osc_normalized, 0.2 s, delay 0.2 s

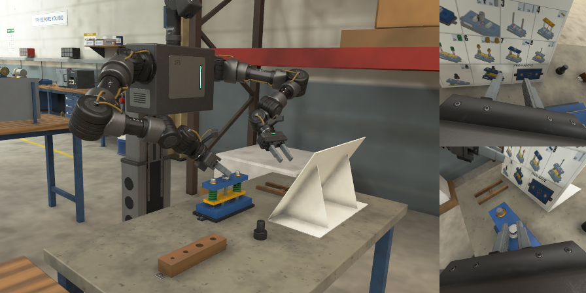R 428 -116 145, 37 71 -60, 88 -47 0, 17. L 541 107 178, 77 -26 -58, -32 -95 0, 42. Camera 1187 -1156 506, -59 78 -21, 79 61 4

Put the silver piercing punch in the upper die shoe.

[0.000, 0.000, 0.000, 0.000, 0.000, 0.000, 0.46, 0.000, 0.000, 0.000, 0.000, 0.000, 0.000, 0.24]
